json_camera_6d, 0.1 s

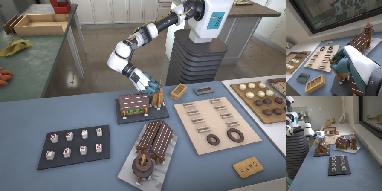R 73 -47 719, 81 25 53, 24 68 -69, 2, tips 15 38 124, 21 56 124, 3 55 123, -10 40 66, -22 39 59. Base. Camera 624, 4 -71 -70
{"arm": {"position": [0.073, -0.047, 0.719], "rotation": [0.528, -0.693, -0.491, 0.243, 0.678, -0.694], "gripper": 0.002, "thumb": [0.015, 0.038, 0.124], "index": [0.021, 0.056, 0.124], "middle": [0.003, 0.055, 0.123], "ring": [-0.010, 0.040, 0.066], "little": [-0.022, 0.039, 0.059]}, "base": [0.000, 0.000, 0.000]}

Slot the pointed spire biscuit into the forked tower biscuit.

{"arm": {"position": [0.073, -0.044, 0.722], "rotation": [0.528, -0.693, -0.491, 0.243, 0.677, -0.694], "gripper": 0.000, "thumb": [0.015, 0.049, 0.120], "index": [0.021, 0.051, 0.122], "middle": [0.004, 0.050, 0.121], "ring": [-0.010, 0.040, 0.066], "little": [-0.021, 0.039, 0.059]}, "base": [0.000, 0.000, 0.000]}
